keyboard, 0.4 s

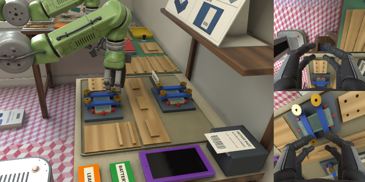R -56 422 714, 0 100 0, 15 0 99, 32, tips 18 -24 146, 18 24 146, -18 23 146, -18 -23 146. L -180 392 1027, 0 100 0, 99 0 17, 21, tips 19 19 147, 18 -18 146, -18 -18 146, -18 18 146. Base. Camera 512, 3 52 85, 100 -5 0

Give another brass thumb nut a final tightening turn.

R> a3 r4 w20 q41 x1
